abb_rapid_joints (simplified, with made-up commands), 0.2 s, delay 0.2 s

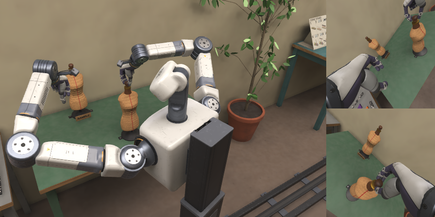R joints 126 42 -101 113 85 -82 76, 522 -138 1145, -1 1 -100, 100 -9 -1, 20, tips 15 29 124, 24 64 126, 6 64 125, -10 40 58, -21 40 53. L joints 118 53 -87 97 106 -76 8, 539 200 1203, 0 0 -100, -77 64 0, 41, tips 15 -19 124, 24 -75 126, 7 -75 125, -10 -41 66, -21 -39 60. Torso joints 662. Base. Camera -481 627 1889, 56 -58 -59, -71 -70 1
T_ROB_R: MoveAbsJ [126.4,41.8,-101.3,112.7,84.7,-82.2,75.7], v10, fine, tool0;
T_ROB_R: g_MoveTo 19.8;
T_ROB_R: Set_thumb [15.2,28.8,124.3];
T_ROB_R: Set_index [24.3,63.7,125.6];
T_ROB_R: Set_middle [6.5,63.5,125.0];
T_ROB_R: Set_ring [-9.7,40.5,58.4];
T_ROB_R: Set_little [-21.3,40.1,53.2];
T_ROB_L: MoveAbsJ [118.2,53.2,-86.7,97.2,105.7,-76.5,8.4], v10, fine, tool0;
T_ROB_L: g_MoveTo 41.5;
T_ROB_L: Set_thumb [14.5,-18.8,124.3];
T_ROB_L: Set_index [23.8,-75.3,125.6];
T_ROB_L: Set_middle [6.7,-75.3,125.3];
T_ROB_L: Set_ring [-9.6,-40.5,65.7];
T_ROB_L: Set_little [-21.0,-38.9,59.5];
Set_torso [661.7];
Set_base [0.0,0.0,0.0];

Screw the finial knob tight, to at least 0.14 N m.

T_ROB_R: MoveAbsJ [132.2,23.4,-112.0,99.7,96.9,-103.0,122.0], v400, fine, tool0;
T_ROB_R: g_MoveTo 4.8;
T_ROB_R: Set_thumb [16.4,44.1,119.4];
T_ROB_R: Set_index [22.5,54.5,122.9];
T_ROB_R: Set_middle [6.2,56.9,122.4];
T_ROB_R: Set_ring [-9.7,41.8,56.5];
T_ROB_R: Set_little [-21.3,40.9,51.8];
T_ROB_L: Set_thumb [14.7,-18.5,124.3];
T_ROB_L: Set_index [23.8,-75.4,125.6];
T_ROB_L: Set_ring [-9.6,-40.5,65.6];
T_ROB_L: Set_little [-20.8,-38.9,59.5];
